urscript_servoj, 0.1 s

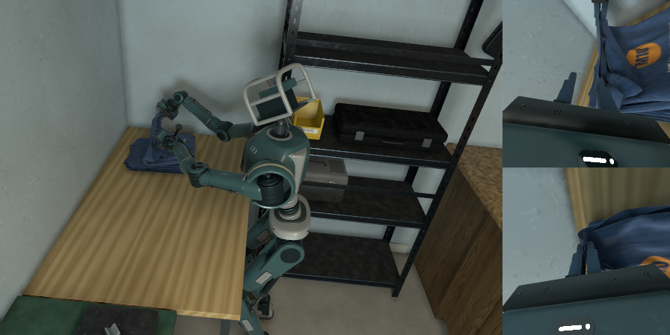R joints 52 34 7 57 28 -74 -116, 656 -543 973, 66 -8 -75, -75 -7 -66, 5. L joints 75 -21 -90 43 23 -19 -2, 594 -316 999, 63 -72 -30, -55 -14 -82, 36. Torso joints 392. Base. Camera 136 1404 2025, -1 -83 -55, -99 -5 9
servoj([0.9073, 0.5852, 0.1169, 0.9879, 0.4848, -1.2893, -2.0302]) # right
rq_move(244) # right
servoj([1.3170, -0.3752, -1.5666, 0.7538, 0.4060, -0.3397, -0.0429]) # left
rq_move(172) # left
set_torso([0.392])
set_base([0.000, 0.000, 0.0000])

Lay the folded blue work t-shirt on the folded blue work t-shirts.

servoj([0.9062, 0.5854, 0.1178, 0.9889, 0.4861, -1.2886, -2.0315]) # right
rq_move(250) # right
servoj([1.3157, -0.3728, -1.5648, 0.7588, 0.4018, -0.3420, -0.0412]) # left
set_base([0.000, 0.000, -0.0001])
